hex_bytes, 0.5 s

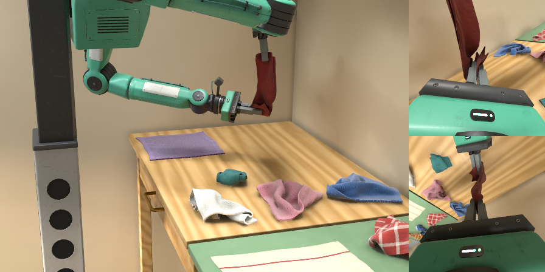R 201 340 1964, 14 99 -5, 23 2 97, 6. L 185 526 1977, 97 10 -22, -24 46 -86, 4. Base. Camera 846, 0 30 95, 100 0 0

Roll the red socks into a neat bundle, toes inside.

80982682F7FF8507EDF4D7FF8087FE8108033DEFAA800800800
